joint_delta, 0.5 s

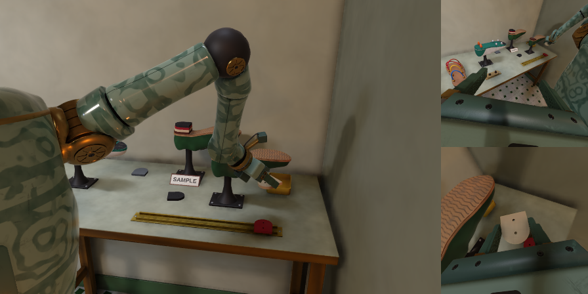R joints 47 132 -101 119 36 -53 -26, 73 -742 149, -6 -76 -65, -100 9 -1, 56. L joints 57 55 -30 128 -83 67 -51, 405 95 346, 6 -94 -33, -100 -4 -7, 110. Torso joints 283. Base. Camera -555 -99 576, 75 -56 -34, -59 -81 2

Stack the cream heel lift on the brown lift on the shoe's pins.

R378483839600999119651490 L500500500499500500499500
